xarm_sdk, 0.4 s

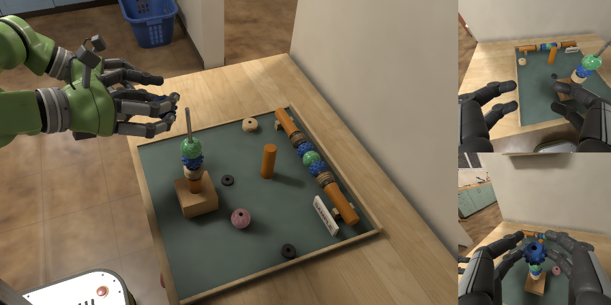R 456 -11 348, 91 24 -34, 26 -97 0, 33, tips 18 -24 146, 18 25 147, -18 27 147, -18 -28 147. L 432 161 220, 78 -15 -60, -19 -98 0, 53, tips 18 34 134, 18 -35 134, -18 -34 134, -18 34 134. Base. Camera 402 -460 731, 23 61 -76, 94 -35 1
right.set_servo_cartesian([456.3, -11.1, 348.1, 179.7, -70.1, 15.2])
right.set_gripper_position(221)
right.move_thumb(18.4, -24.3, 146.3)
right.move_index(18.4, 24.5, 146.7)
right.move_middle(-18.4, 27.5, 147.0)
right.move_ring(-18.4, -27.6, 147.0)
left.set_servo_cartesian([432.1, 161.4, 219.5, -179.6, -52.8, -11.5])
left.set_gripper_position(357)
left.move_thumb(18.4, 34.2, 133.9)
left.move_index(18.4, -34.7, 133.6)
left.move_middle(-18.4, -34.4, 134.0)
left.move_ring(-18.4, 34.4, 133.8)
base.move(0.0, 0.0, 0.0)

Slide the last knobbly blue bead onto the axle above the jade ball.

right.set_servo_cartesian([492.5, -0.3, 346.3, 179.6, -70.1, 15.3])
right.move_thumb(18.4, -24.4, 146.2)
right.move_index(18.4, 24.9, 147.0)
right.move_middle(-18.4, 0.4, 138.0)
right.move_ring(-18.4, -0.6, 138.0)
left.set_servo_cartesian([432.3, 161.6, 219.2, -179.6, -52.8, -11.5])
left.set_gripper_position(359)
left.move_thumb(18.4, 34.3, 133.9)
left.move_index(18.4, -34.9, 133.4)
left.move_middle(-18.4, -34.7, 134.1)
left.move_ring(-18.4, 34.2, 133.5)
